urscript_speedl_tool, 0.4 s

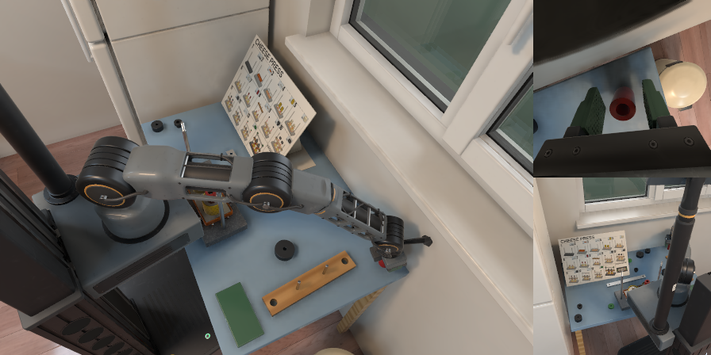R 375 929 402, 33 94 9, 24 1 -97, 50. Base. Camera 965, 2 81 59, 100 -3 0

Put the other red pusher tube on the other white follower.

speedl(in_tool([0.000, 0.000, 0.001, -0.01, 0.00, -0.01]), a=5)
rq_move(229)
set_base([0.000, 0.000, 0.000])
